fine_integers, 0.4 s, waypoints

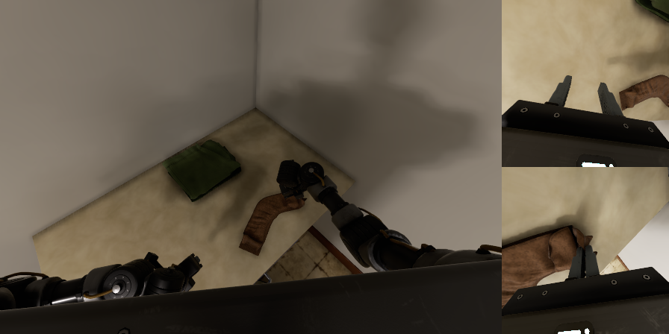R 504 -248 847, 5 -38 -92, 13 -91 38, 4. L 255 178 911, 38 0 -93, 53 -82 22, 51. Base. Head -5 55. Camera 122 -7 1629, 57 -5 -82, -9 -100 0
50351,-24834,84658,27406,1919,371,388,25485,17822,91136,28326,8993,5534,5051,0,0,0,-892,9608

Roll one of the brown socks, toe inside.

50129,-22569,85112,24814,1751,580,598,25484,17841,91125,28321,8993,5533,5051,-6,0,-1,-898,9606
